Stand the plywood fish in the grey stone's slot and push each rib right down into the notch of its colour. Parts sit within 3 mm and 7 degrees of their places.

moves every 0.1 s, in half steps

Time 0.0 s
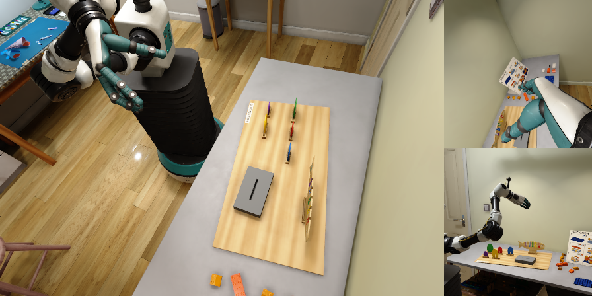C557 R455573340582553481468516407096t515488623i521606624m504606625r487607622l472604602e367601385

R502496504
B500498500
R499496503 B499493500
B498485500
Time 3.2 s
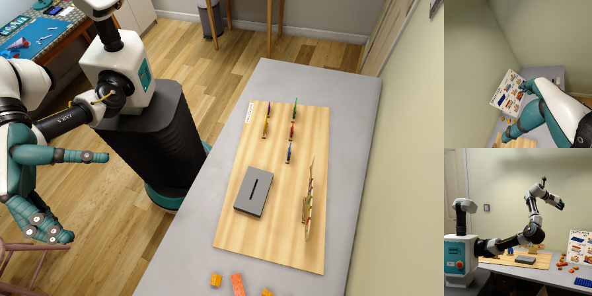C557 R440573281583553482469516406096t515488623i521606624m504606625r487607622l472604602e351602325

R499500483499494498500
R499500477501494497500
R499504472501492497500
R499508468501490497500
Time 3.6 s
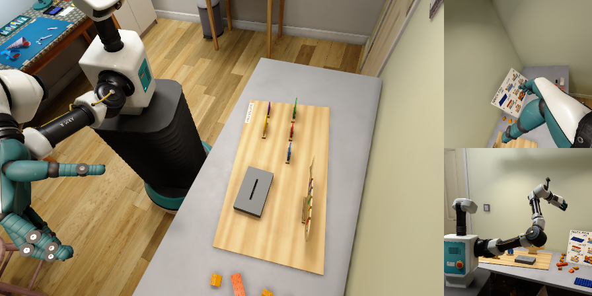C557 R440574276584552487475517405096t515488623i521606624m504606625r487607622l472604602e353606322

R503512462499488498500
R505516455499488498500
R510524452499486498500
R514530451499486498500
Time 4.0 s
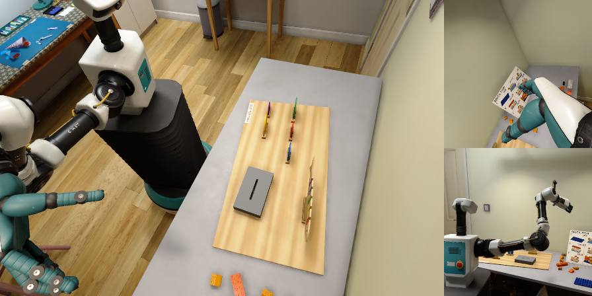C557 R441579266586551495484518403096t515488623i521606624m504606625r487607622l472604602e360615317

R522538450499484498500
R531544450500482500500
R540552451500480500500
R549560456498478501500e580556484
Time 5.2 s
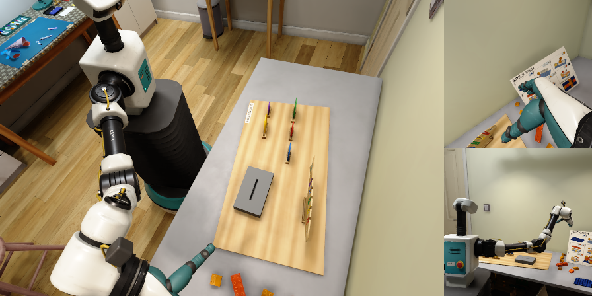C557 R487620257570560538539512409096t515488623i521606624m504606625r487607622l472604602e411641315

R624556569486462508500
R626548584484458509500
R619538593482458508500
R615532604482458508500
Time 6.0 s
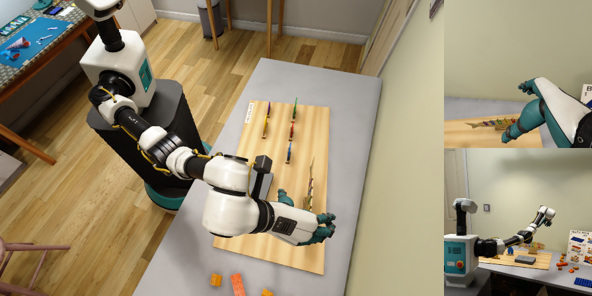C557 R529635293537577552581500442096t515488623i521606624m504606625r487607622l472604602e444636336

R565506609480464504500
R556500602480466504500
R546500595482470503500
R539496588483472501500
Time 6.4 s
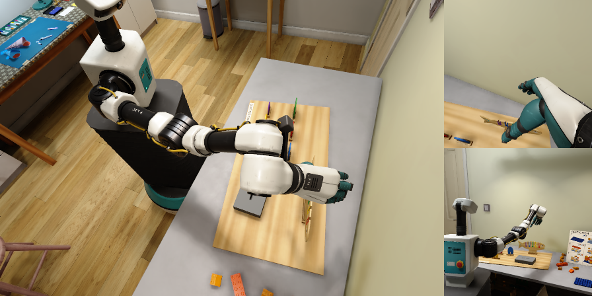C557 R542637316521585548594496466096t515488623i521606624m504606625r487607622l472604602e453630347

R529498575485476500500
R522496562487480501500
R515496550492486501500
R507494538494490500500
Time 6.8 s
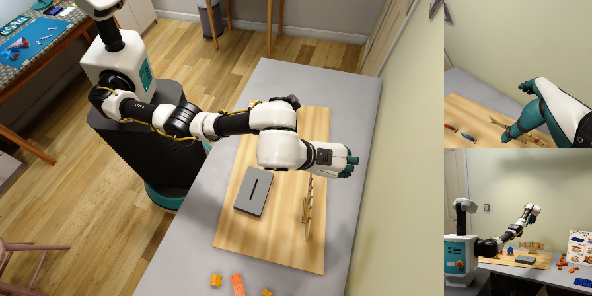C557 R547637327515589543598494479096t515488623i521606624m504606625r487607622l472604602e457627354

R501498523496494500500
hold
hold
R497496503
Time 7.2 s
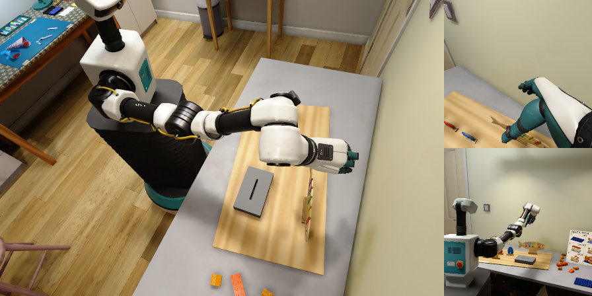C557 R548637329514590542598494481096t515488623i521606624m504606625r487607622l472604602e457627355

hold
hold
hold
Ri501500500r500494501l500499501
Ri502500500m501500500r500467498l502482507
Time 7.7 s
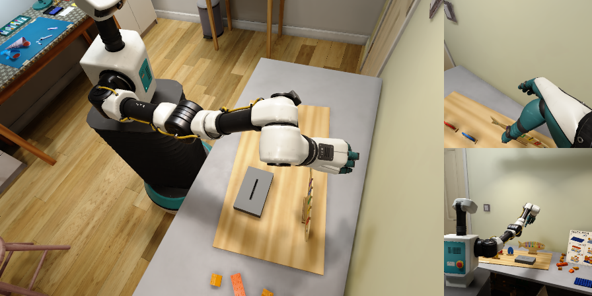C557 R548637329514590542598494480096t515488623i522605624m504606625r487602622l472603603e457626356

Rm502500500r502439474l505451500
Ri502500500m502500500r502447453l507438474
Rr504472453l505459452
Rl503486463
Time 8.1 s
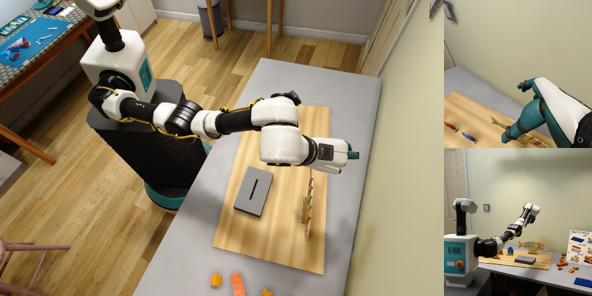C557 R548637329514590542598494480096t515488623i524605624m506606625r490540574l478537570e457626356

Rr500499492l500502483
Rr500500498l500501496
R494502500t500510501i500486501m500489500r500501496l501501497
R489510489500502500500t500512501i500485501m500488500
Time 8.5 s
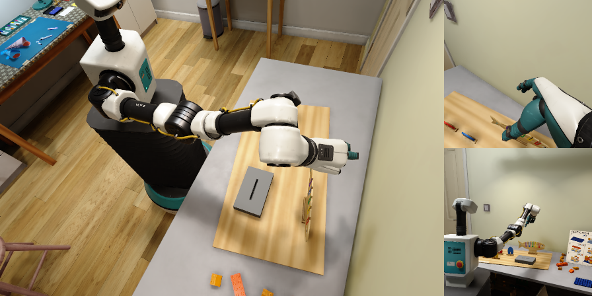C557 R548638328514590542598494480089t515494624i524596626m506600625r490540567l479539561e457627355

R484524472500506500500t500514501i500488500m500488500
R479540455500510500500t500512500i500489500m500488500
R476558443500512500500t500512500i500488500m500488500
R477572440500512500500t500512500i500488500m500488500
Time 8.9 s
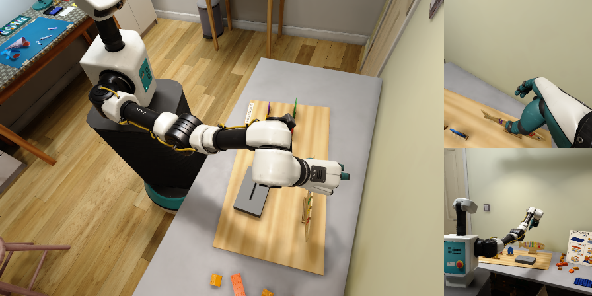C557 R545646320516590541597494475062t515508624i524583626m506586625r490540566l479540560e455635351

R478582448500512500500t500511500i500489500m500488500
R485582463499510498500t500510500i500495500m500490500
R490570482499506498500t500502500i500496500m500495500
R494552492500504500500t500503500m500497500
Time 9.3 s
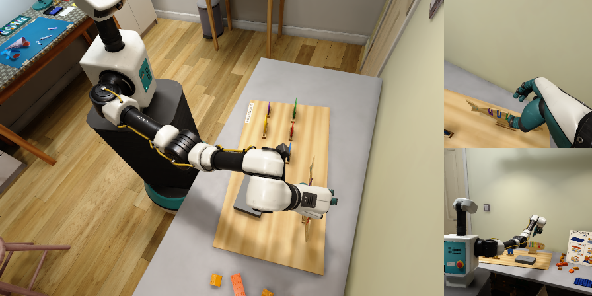C557 R542662311519590540595494468039t515519625i524573626m506573625r490540566l479540560e451648346

R497530497t500501500i500498500
R496512502t500506499i499497499m500496499r500500498l500500498
Rt500502500i500501500m500499500r500500499l500499500
Ri500501500m500501500
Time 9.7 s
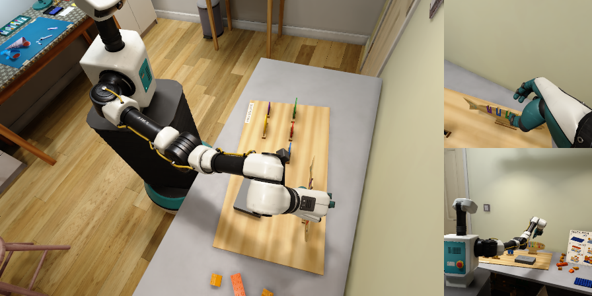C557 R542667310519589540594494468035t515522624i524572625m506571625r490540565l479539560e450650346

Rr500500501
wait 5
R495494504
R494492507
hold
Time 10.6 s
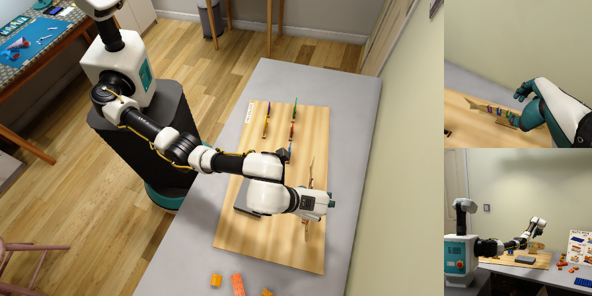C557 R542666311519589540594494468036t515522625i524572625m506572625r490540566l479539560e450651346

R495494504
hold
hold
R499506507t500504500i500497500m500497500
R503520512500502500500t500506500i500495500m500495500
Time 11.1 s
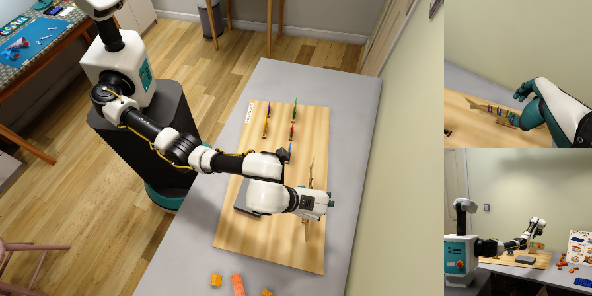C557 R542667311519589540594494467032t515524625i524570625m506571625r490540566l479539560e450652346

R508536518i500495500m500495500
R509544522499502498500t500505500i500495500m500495500
R510546524499502498500t500505500i500495500m500495500
R508546525i500495500m500495500
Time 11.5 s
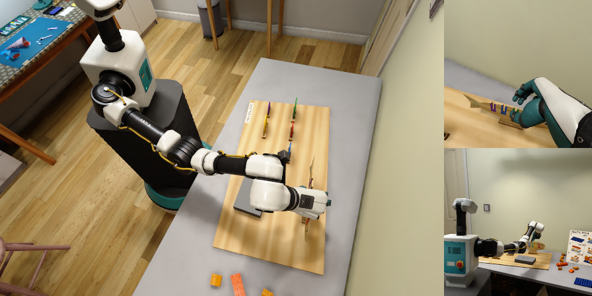C557 R544676314520589540594494466020t515530625i524564625m506565625r490540566l479539560e449659348

R506536519t500504500i500495500m500495500
R504526516t500505500i500495500m500495500
R502510510t500505500i500495500m500495500
R499502507t500505500i500495500m500495500
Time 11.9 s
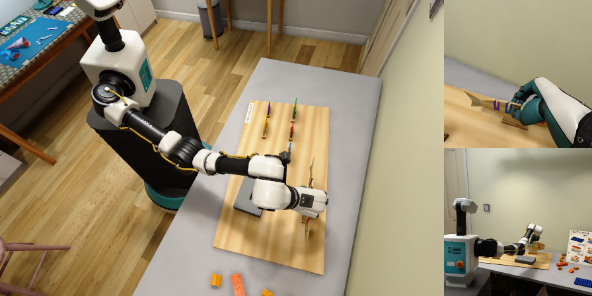C557 R546682317521589540594493466007t515536625i524557626m506558625r490540566l479539560e449662350

Rt500505500i500495500m500495500
Rt500505500i500494500m500495500
Rt500501500i500498500m500499500
Rt500506497i499498498m500498498r500500499l500501499
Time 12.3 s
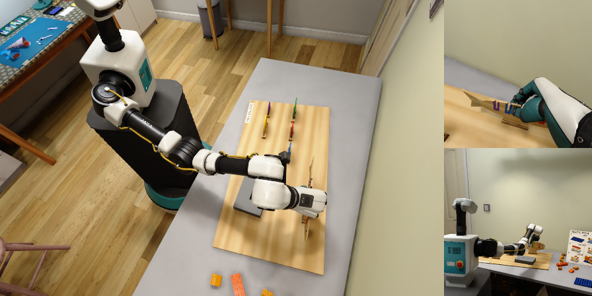C557 R546682317521589540594493466002t515537625i524553626m506555626r490540566l479539560e449663350

Rt501511496i499497498m500496497r500500497l501500497
Rt501513495i499495498m500495497l501500497
Rt501511496r500500497l501500497
Ri498494498r500500497l501500497
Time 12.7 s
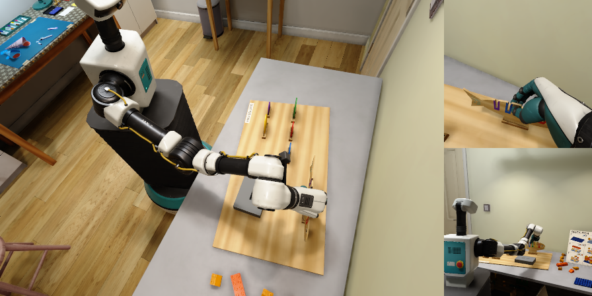C557 R546682317521589540594494466000t515539624i524554626m507555625r490540562l479539556e449663350

Rr500500497
R496488502r500500497l500500498
R496474502
R497458503r500501497l500501498
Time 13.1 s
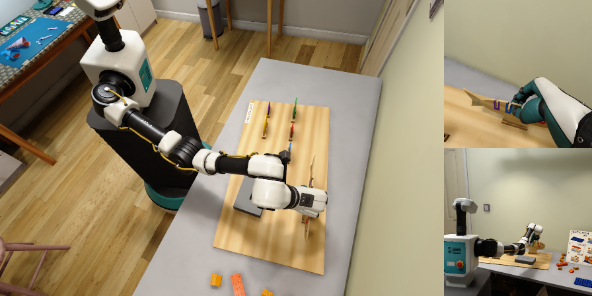C557 R545680317521589540594493466000t515539624i523554625m507555625r490540559l479539554e449662350

R497446503
R486438508
R464436517500502500500r499501499l500501499
R442450527500504500500
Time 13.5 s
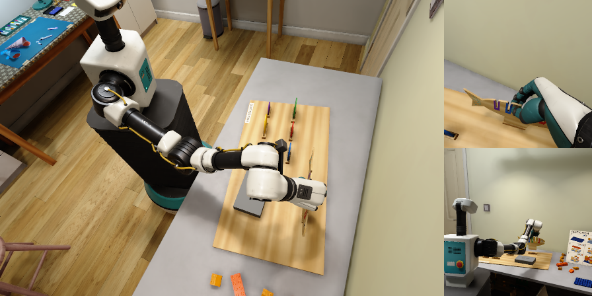C557 R543670318521589539594493465000t515539624i523554625m507554625r490541557l479540552e449661349

R425472533500506500500
R416488537501506502500r500501499l500501499
R412496539501504502500
R412496539501504502500
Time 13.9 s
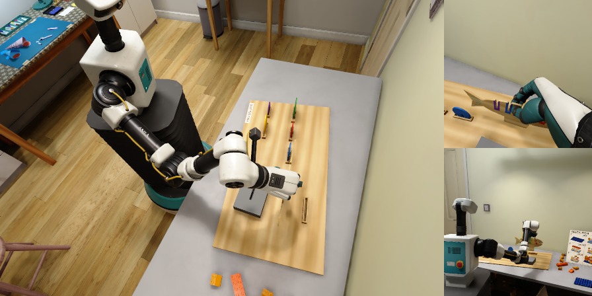C557 R525666326523590538592493461000t515539624i523554625m507554625r490542556l478542551e437675344

R412498539500504500500
R414498538500504500500
R416500537501504502500
R428506535
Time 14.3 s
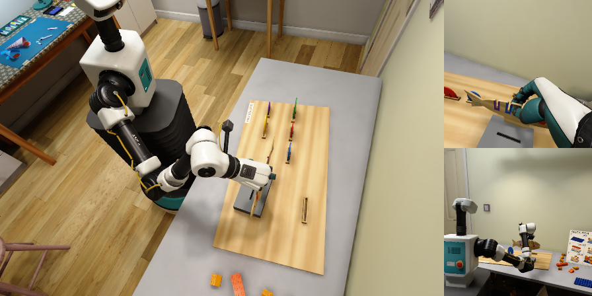C557 R508667333524590537590493458000t515539624i523554625m507554625r490542556l478542551e420682335

R448516526503502501500
R470522517
R486522508
R495516504
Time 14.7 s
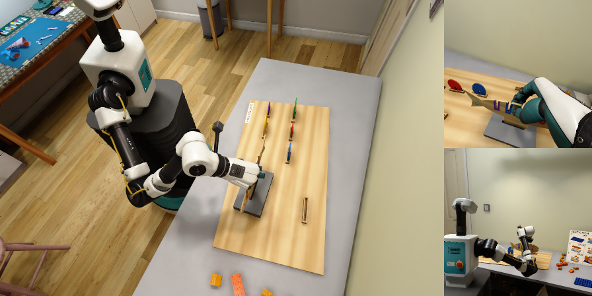C557 R503671335524589537590493457000t515539624i523554625m507554625r490542556l478542551e407683330

hold
hold
hold
hold
hold
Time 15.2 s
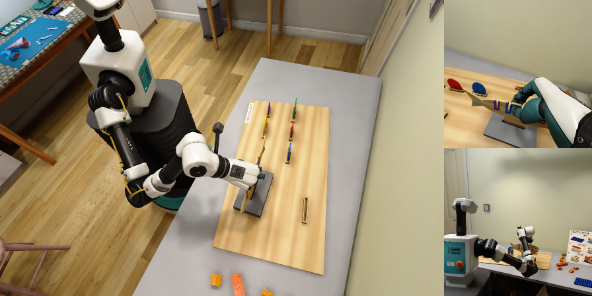C557 R503672335524589538590494457000t515539624i523554626m507554625r490542556l478542551e407683330

hold
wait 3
R501496502
hold
hold
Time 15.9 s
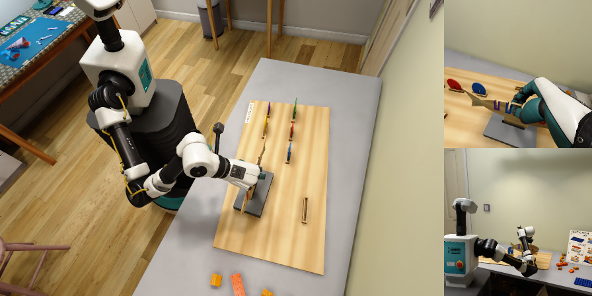C557 R503672335524589538590494457000t515539624i523554626m507554625r490542556l478542551e407683330

hold
R498500505499502498500
R499504509
R499508509499502498500
R500508506501502497500
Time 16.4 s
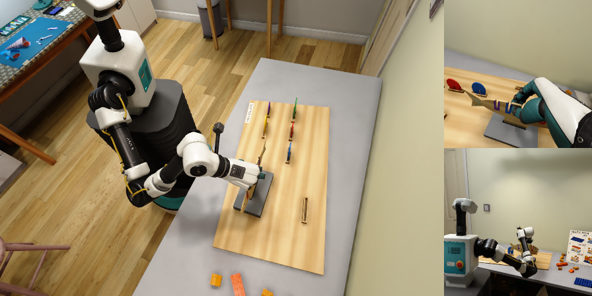C557 R503673336525589537590493456000t515539624i523554626m507554625r490542556l478542551e406684331

R500508504
R499508503
R499512503
R499518503
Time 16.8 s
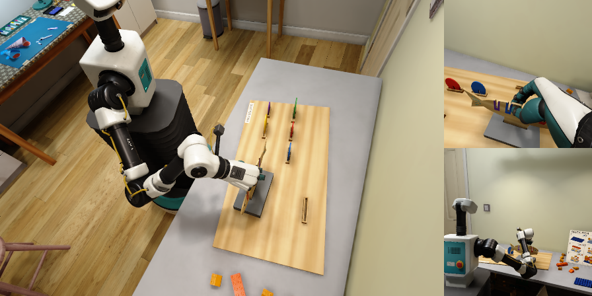C557 R503676336526589537589492455000t515539624i523554626m507554625r490542556l478542551e405686331

R499520503
R499516503
R499508503
hold
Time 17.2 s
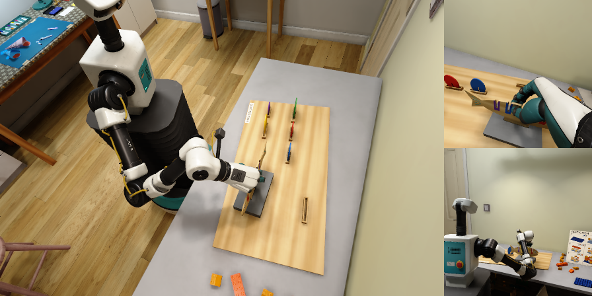C557 R503680336527589538589492455000t515539624i523554626m507554625r490542556l478542551e403687332

hold
Rt501508498i499496499m499496499r500501500
Rt500503499i500499499m500499499
Rt500499500i500501500m500501500r500499500
R499496503t500497500i500503500m500503500r500499500
R496484500t500495500i500505500m500505500
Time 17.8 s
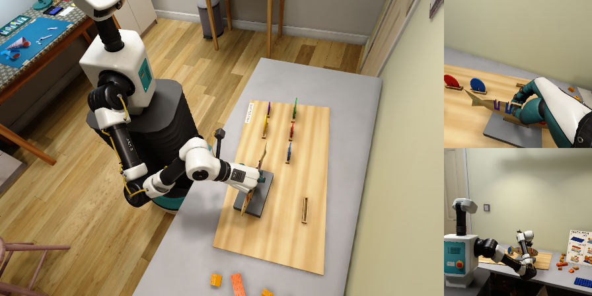C557 R503680336526589537589492455004t515538624i524555626m506556625r490541556l478542551e403687332

R494472496t500483500i499515500m500516500r500500503l500498504
R491456493t500485500i500515500r500499503l500499503
R490450491t500490500r500499507l501498506
R490452491
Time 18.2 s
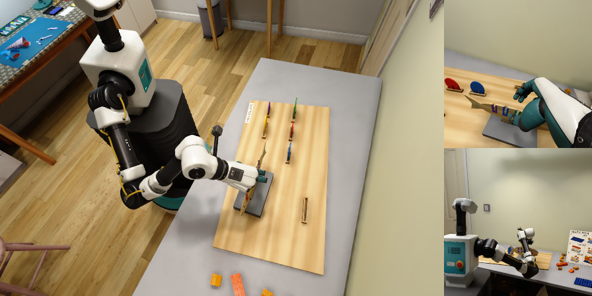C557 R502673334526589537589492455034t515522624i523571626m506571625r490540560l478540555e403682328

R493464494r500500504l501499504
R497478499r500500502
Rr500500502
R499496503l500500501
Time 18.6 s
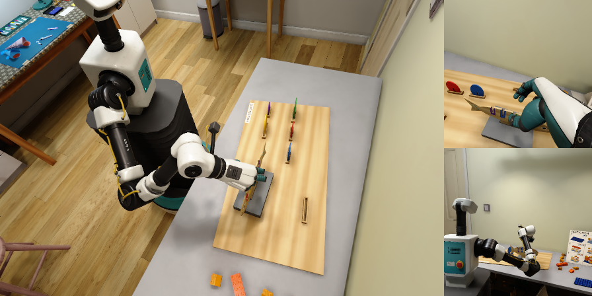C557 R501669333526589537589492455036t515521624i523572626m506572625r490540565l479539559e403679326

hold
hold
hold
hold
B498503501
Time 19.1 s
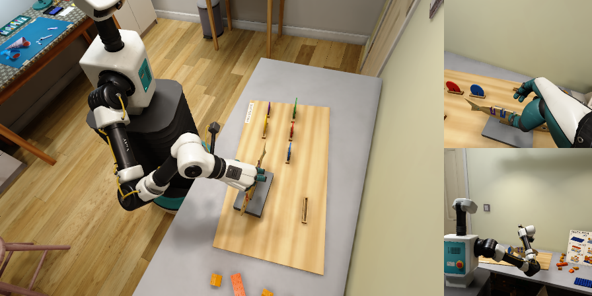C557 R501669333526589537589492455036t515521624i523572626m506572625r490540566l479539560e403679326

B492511504
B483521508
B475531512
B469540515
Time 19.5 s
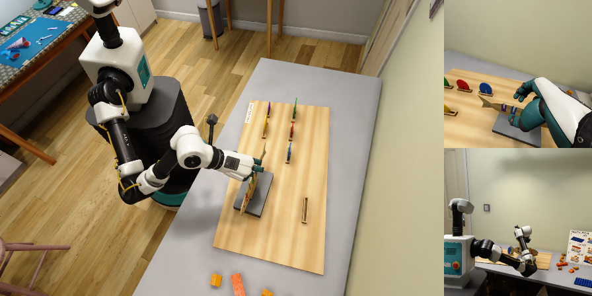C557 R499669344525589538590492457036t515521624i523572626m506572625r490540566l479539560e400679335

B466544516
B466544516
B468541515
B473534513
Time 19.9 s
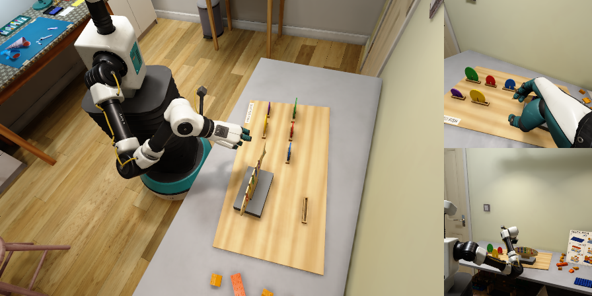C557 R492668369524589539592492461036t515521624i523572626m506572625r490540566l479539560e394679357

B480525510
B488515506
hold
hold
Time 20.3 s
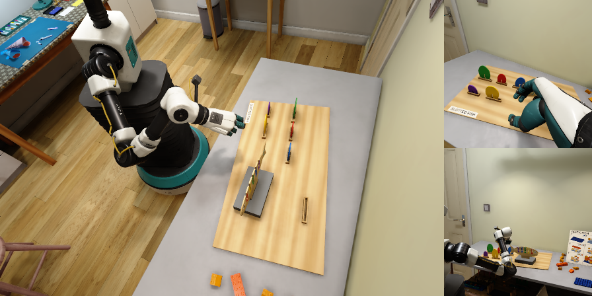C557 R488668382523589539593492464036t515521624i523572626m506572625r490540566l479539560e391679365

hold
hold
hold
hold
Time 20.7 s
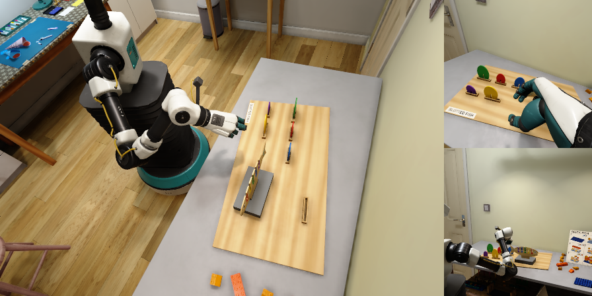C557 R489669381523589540593492463036t515521624i523572626m506572625r490540566l479539560e391679365

hold
hold
R513498508
R528498516502498499500
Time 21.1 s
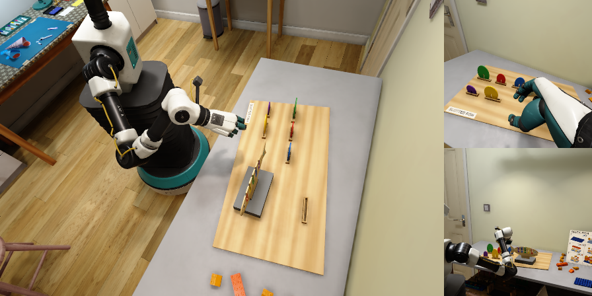C557 R489669381523589539593492463036t515521624i523572626m506572625r490540566l479539560e393680367

R551500528504496499500
R568502537504494501500
R582512547504492501500
R583522551504492501500
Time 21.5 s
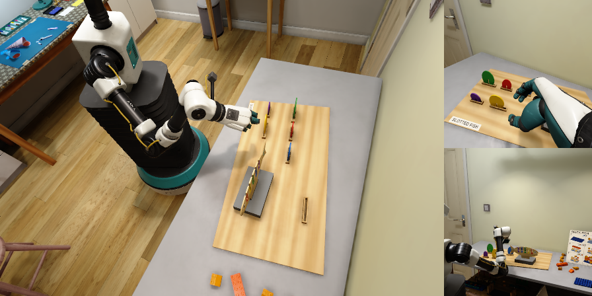C557 R502670388521588544594494467036t515521624i523572626m506572625r490540566l479539560e412686384

R572538548504494499500
R554544539502496499500
R534540529
R521526519
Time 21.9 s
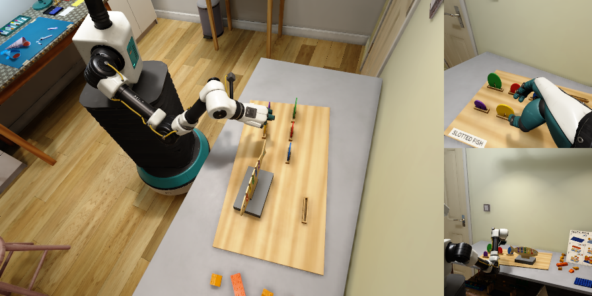C557 R515679397519587546595495471036t515521624i523572626m506572625r490540566l479539560e421688398

R509512510499500498500
R502504506
hold
hold
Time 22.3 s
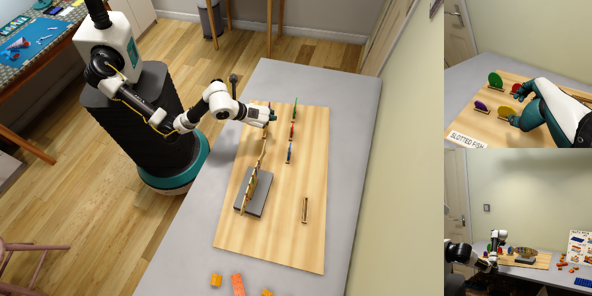C557 R516681398519587546595494471036t515521624i523572626m506572625r490540566l479539560e421689400

hold
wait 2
R500506506502504499500t500505500i500494500m500495500
R504518513502510499500
R507532521500510500500t500505500i500494500m500495500
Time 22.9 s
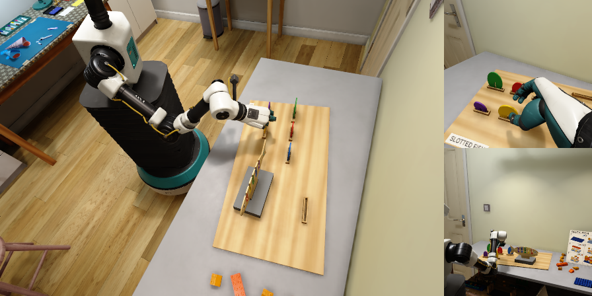C557 R517684399521586546594494467027t515526624i523567626m506568625r490540566l479539560e420691402

R508540525500510500500t500504500i500494500m500495500
R507536521t500504500i500494500m500495500
R505524517t500504500i500494500m500495500
R501510510t500504500i500494500m500495500
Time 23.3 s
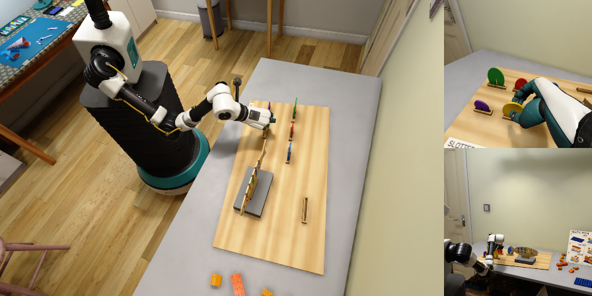C557 R518690402523586546593494464017t515530624i524560626m506562625r490540566l479539560e419695408

Rt500504500i500494500m500495500
Rt500504500i500494500m500495500
Rt500505500i500494499m500495500
Rt499505500m500495500
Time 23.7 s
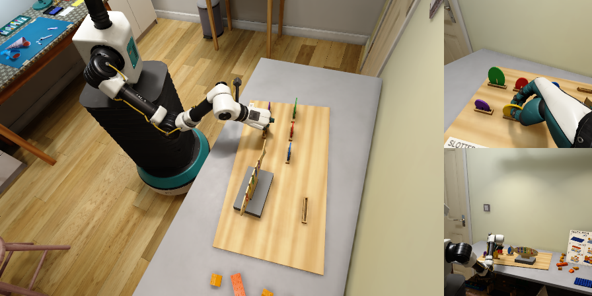C557 R518691403523586546593494464003t515536625i524552626m506555625r490540566l479539560e419695408

Rt499505500m500495500
Rt500503499m500499499
Rt501507497i499496499m500498498r500500499l500500498
Rt502511496i498494498m499496497r500500497l501500497
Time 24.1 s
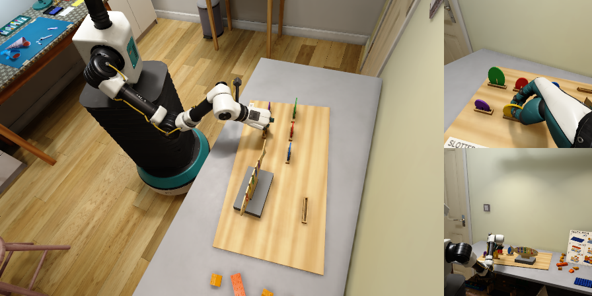C557 R518691403523586546593495464001t515537624i524552626m507554625r490540566l479539559e419695408

hold
Rt501511497i498493498m499495498r500500497l501501497
Rr500500497
Ri499493497m500495498l500500498
